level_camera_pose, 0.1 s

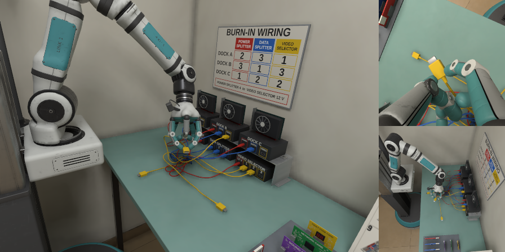R 5 332 664, 7 86 -50, -13 51 85, 39, tips 0 28 100, 15 -2 145, 16 22 108, -16 22 108, -16 -2 145. Base. Camera 1305, 2 36 93, 100 -6 0
R501583416507586450487551585039t500500500i500500500m500500500r500500500l500500500 B500500500

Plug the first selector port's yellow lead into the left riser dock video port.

R511586412528581449469558575038i482501489l518501489
